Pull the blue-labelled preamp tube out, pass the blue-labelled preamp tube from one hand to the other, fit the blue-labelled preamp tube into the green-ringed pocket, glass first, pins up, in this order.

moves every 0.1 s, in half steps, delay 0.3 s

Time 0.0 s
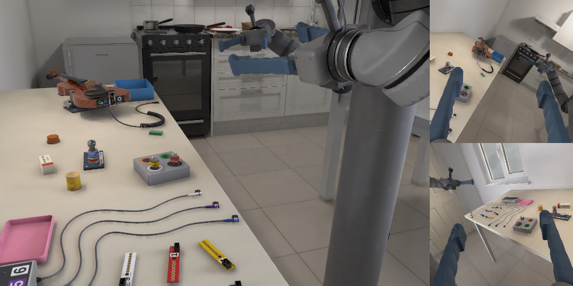C521 R521533541462507408409513538124e618569586 L523519406454507588583467546124e627479332

hold
L495504505500502502500
L487510510501504506500
L469520524501506512500
L448534538500510520496
L424548553499514524500
L405558564495518527491
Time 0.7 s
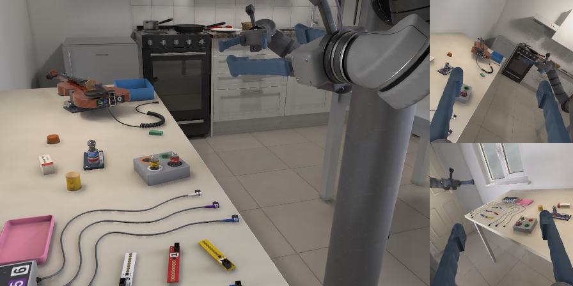C521 R521533541462507408409513538124e618569586 L522519407455506589584468545124e626480331

L392564571493520527500
L386564574489520524492
L382566574486518520500
L380564573482516518491
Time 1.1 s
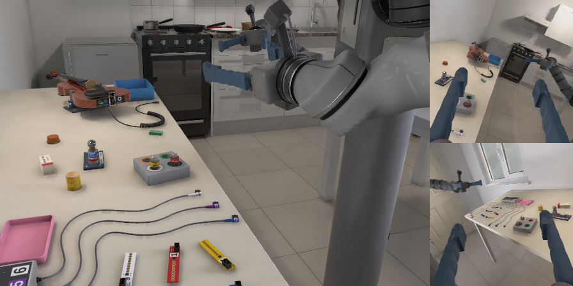C521 R521533541462507408408513538124e618569586 L510527415462501592590480538111e608490324

L376564571480514515500
L375564569477514513491
L373562569477514509500
L373562567474514505491e345508565
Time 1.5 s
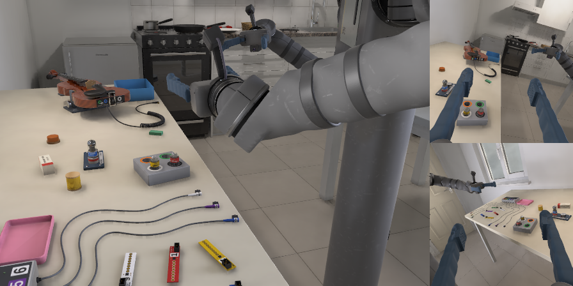C521 R521533541462507408408513538124e618569586 L492537426472503596596493528094e577498322

L373562567472512503500e350500574
L373564565468510502491
L373564565466510500500
L375566563464510498491
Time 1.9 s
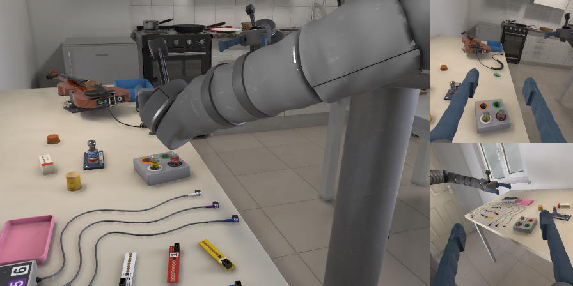C521 R521533541462507408408513538124e618569586 L472547437480514597598501520076e550501329

L375568563461510497500e372480622
L377572563459508497497e375478638
L379576565457508495500
L383580564455508493500
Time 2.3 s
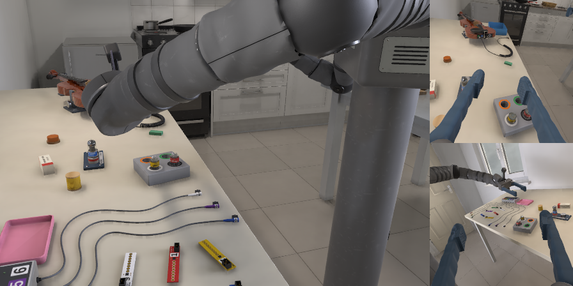C521 R521533541462507408408513538124e618569586 L453557448487530594599504512058e527500344

L395582563455506493500
L408580559457506493500
L431570548463504494500
L454554536473502495500
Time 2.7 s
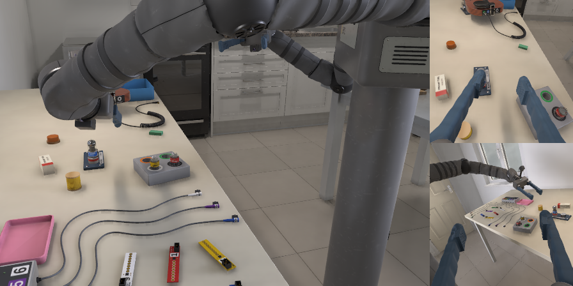C521 R521533541462507408408513538124e618569586 L434569458494551586600503505055e508498367

L474536521481500496500
L487522510
hold
hold
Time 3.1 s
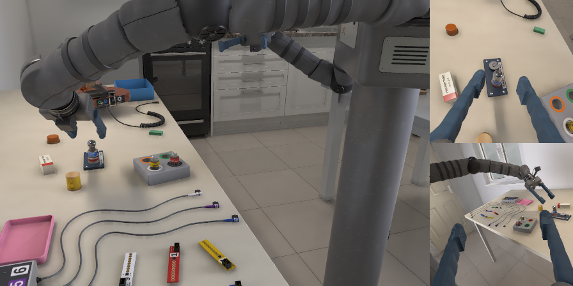C521 R521534541462507408409513538124e618569586 L424579465498566575600501502055e498502393

hold
hold
L500502502
L501508506
L501516512
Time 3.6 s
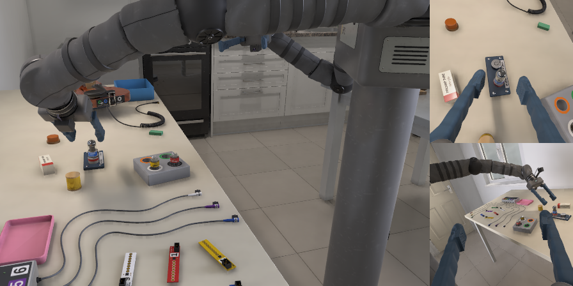C521 R521533541462507408409513538124e618569586 L422581466499568573600500502055e497504398

L500526520
L499534526
L500538530
L500538532
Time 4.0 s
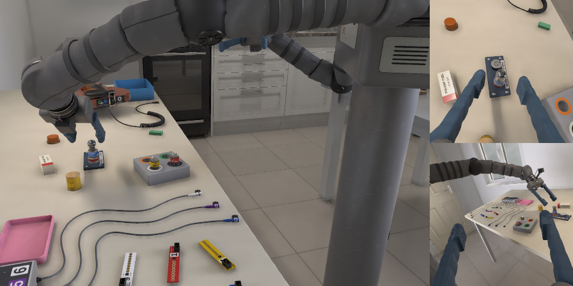C521 R521533541462507408409513538124e618569586 L422582467498568573600500502055e497504398

L499536528
L499530524
L500520516
L499510508
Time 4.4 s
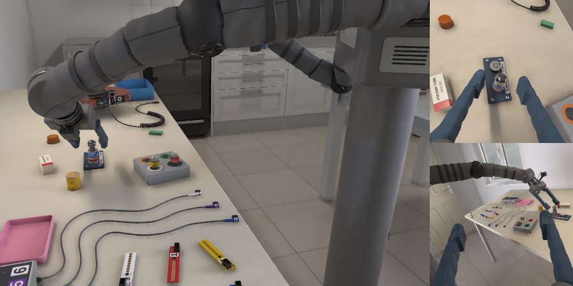C521 R521533541462507408409513538124e618569586 L423588472499568573600500502055e497510403

hold
L500502502500500500460
L500500500500500500460
L500500500500500500460
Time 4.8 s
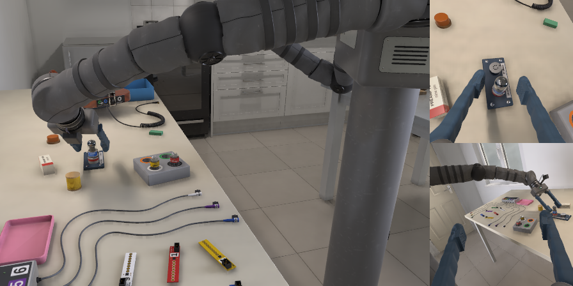C521 R521533541462507408409513538124e618569586 L422591474498568573600500502055e498513407

hold
hold
L500500500500500500461
hold
hold
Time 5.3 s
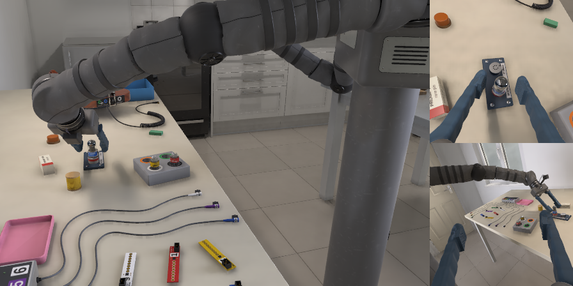C521 R521533541462507408409513538124e618569586 L422591474498568573600500502039e498513408

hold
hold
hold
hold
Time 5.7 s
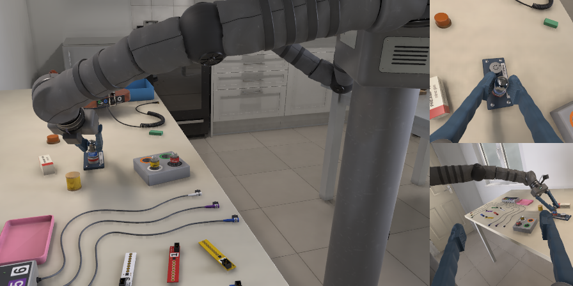C521 R521533541462507408409513538124e618569586 L422591474498568573600500502020e498513408

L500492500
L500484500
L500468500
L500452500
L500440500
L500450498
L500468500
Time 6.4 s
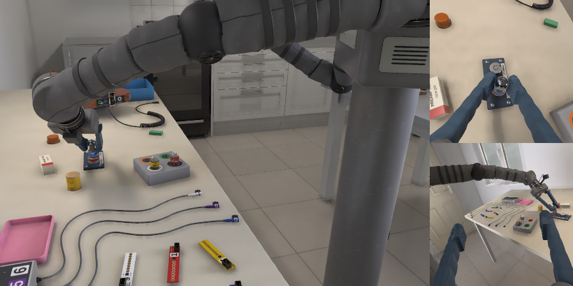C521 R521534541462507408409513538124e618569586 L422591474498569573600500502020e497512407

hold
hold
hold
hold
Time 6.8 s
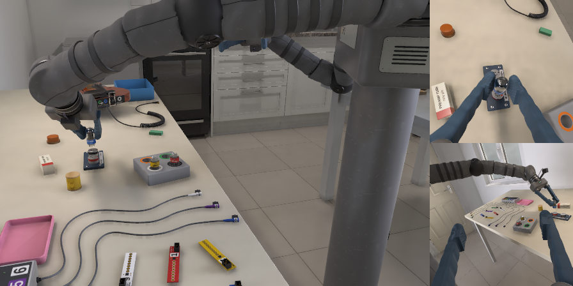C521 R521533541462507408409513538124e618569586 L422582474498568573600500502021e497506403

L504494500505496495500
L508486499511492489500
R496500497502498500500 L516476500519486476500
R491500493502496498500 L523464503530482464500
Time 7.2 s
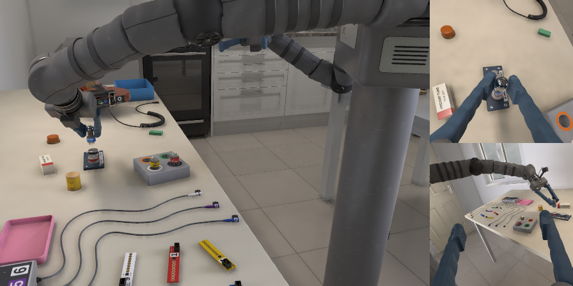C521 R521533541462507408409513538124e618569586 L422581475499568573600500502020e497505403

R480502484505490495500 L529458505537476455500
R471502475507486495496 L531454504542474451500
R454504467509482493500 L533454504544472448500
R441506459507480493487 L533456504544472448500
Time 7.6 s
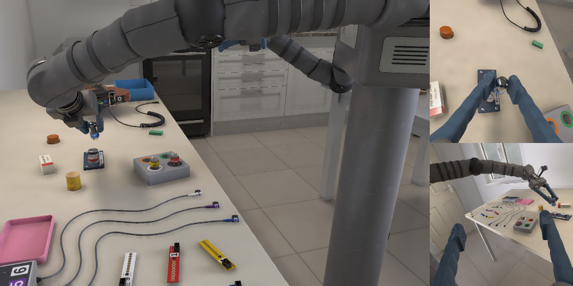C521 R521533541464508407408513537124e617568586 L425578475501560580599486509020e497506400

R430508450507478493500 L532456502544472448500
R423512445505478493492 L532458500544472448500
R417514443503482496500e383490496 L532460500544472446500
R415514444500484496491 L530462500544472446500
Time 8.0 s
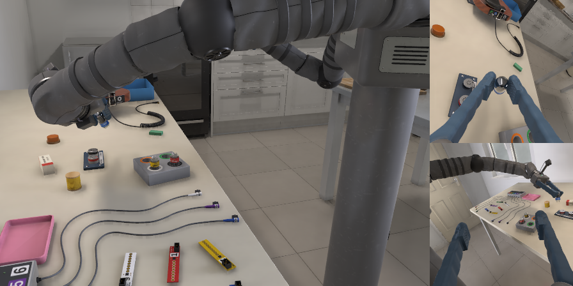C521 R513534536473513404405515528111e606565592 L430571476502540592589457517020e499509391

R413514444496488498500 L530462500544472448500
R413516442494490499491 L532464500544472448500e537532437
R415516442492492499500 L532464500544472448500
R414516440490494501491 L532466498544472448500
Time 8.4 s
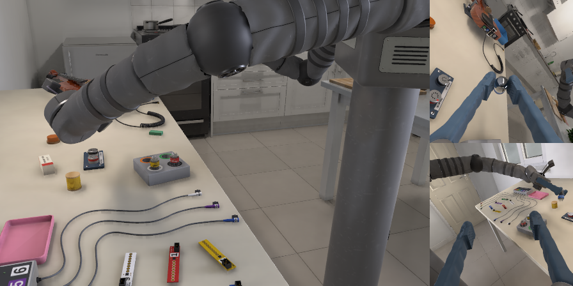C521 R501536527485514402403518518094e588563593 L435564476495518598569430516020e503513380

R414516440488496501500 L532468498544472446500
R416516437488498501491 L532470498544470448500
R416516437486500504500 L532470498544472448500
R418516435484500504491e433508427 L532470498544472448500e553552455
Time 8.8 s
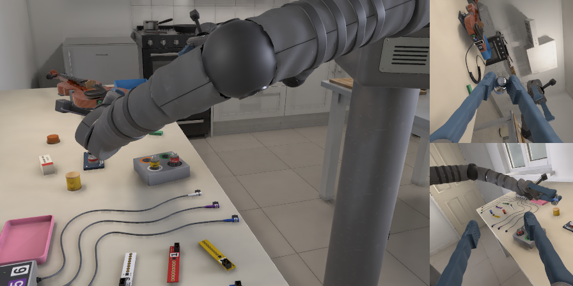C521 R487539518490509401402519512076e573563587 L440559476482498598545411506020e509518370

R419514431482502504500 L534470498544472448500e556554459
R423512429480502504497 L534470498544472446500
R429510428480504504500 L536470498544470446500
R437508429480504504500 L536470498544472448500
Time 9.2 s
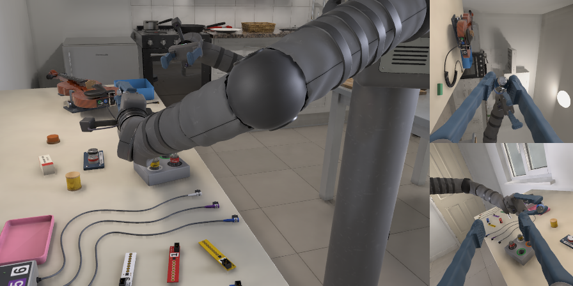C521 R474541508491501400402518509058e561564577 L445554476464483592518402489020e517526362

R450504433482504504500 L538468496542472451500
R461500440486504504500 L536468496539474453500e549554492
R472498455490504503500 L532474496531478460500
R482498470 L524482497523484471500
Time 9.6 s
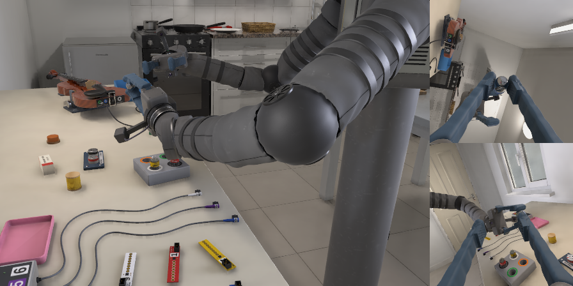C521 R463543497491490401402516508055e552564565 L450549476444476579494406467020e527536357

R490500483496502500500 L514490498514490482500
hold
hold
hold
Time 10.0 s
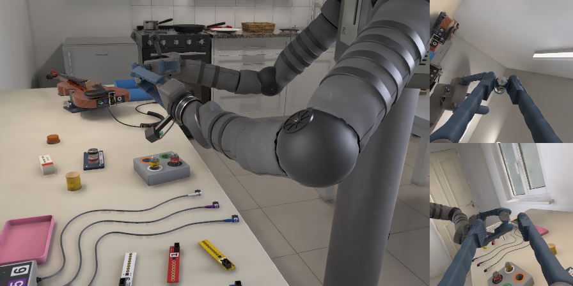C521 R458542490489484402401515508055e548564558 L455545475431476568480416450020e534543356

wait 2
R499498492
R498496482
R496494470
R496494462
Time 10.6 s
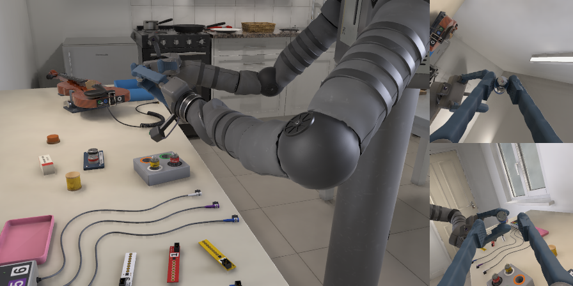C521 R458542489489484402402515508055e548565557 L456544475429477567478417448020e534544356

R495492458
R497492456500502502500
R496492462
R496494468
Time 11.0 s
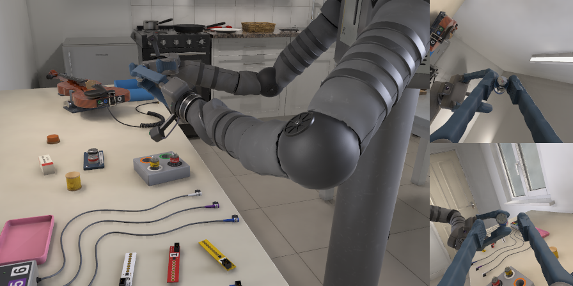C521 R457542486489484402402515508055e547565555 L456544475429477567479417448020e534544356

R497496478
R499498488
hold
R500500500500500500460
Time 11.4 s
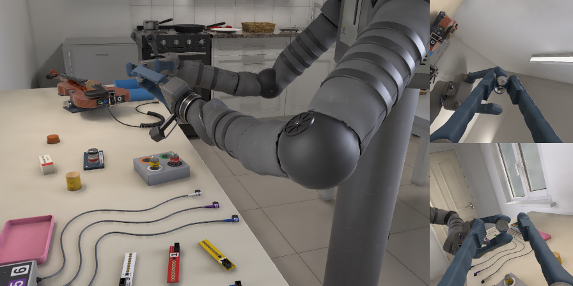C521 R457541479489484402401514509055e546565551 L456544475429477567479417448020e534544356

R500500500500500500460
R500500500500500500460
R500500500500500500460
R500500500500500500479
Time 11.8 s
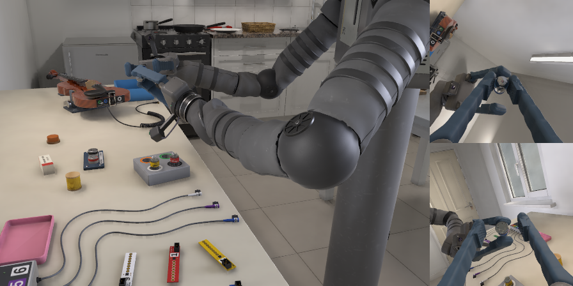C521 R457540478488484402401514509055e546565551 L455544475429477567479417448020e534544356

hold
hold
hold
hold
